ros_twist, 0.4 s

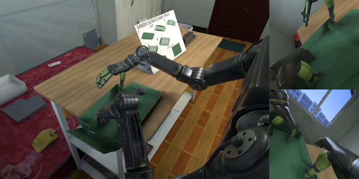R 599 -53 860, 20 42 -89, 41 79 47, 96, tips 16 -13 123, 21 106 124, 4 106 126, -13 107 122, -28 105 102. L 483 81 798, -2 0 -100, -99 11 2, 56, tips 15 -12 124, 21 -83 125, 4 -82 125, -13 -82 122, -28 -85 109. Base. Camera 131 437 1384, 43 -65 -63, -83 -56 0

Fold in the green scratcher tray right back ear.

right_twist: {linear: {x: 0.022, y: 0.025, z: -0.004}, angular: {x: -0.01, y: 0.00, z: 0.00}}
right_gripper: {position: 0.096}
right_thumb: {thumb_x: -0.001, thumb_y: 0.004, thumb_z: 0.002}
right_index: {index_x: 0.000, index_y: 0.000, index_z: 0.000}
right_middle: {middle_x: 0.000, middle_y: 0.000, middle_z: 0.000}
right_ring: {ring_x: 0.000, ring_y: 0.000, ring_z: 0.000}
right_little: {little_x: 0.000, little_y: 0.000, little_z: 0.000}
left_twist: {linear: {x: 0.001, y: 0.001, z: -0.001}, angular: {x: 0.00, y: 0.00, z: 0.00}}
left_gripper: {position: 0.058}
left_thumb: {thumb_x: 0.000, thumb_y: 0.000, thumb_z: 0.000}
left_index: {index_x: 0.000, index_y: 0.003, index_z: -0.001}
left_middle: {middle_x: 0.002, middle_y: 0.001, middle_z: 0.001}
left_ring: {ring_x: 0.000, ring_y: 0.000, ring_z: 0.000}
left_little: {little_x: 0.000, little_y: 0.000, little_z: 0.000}
cmd_vel: {linear: {x: 0.000, y: 0.000}, angular: {z: 0.000}}
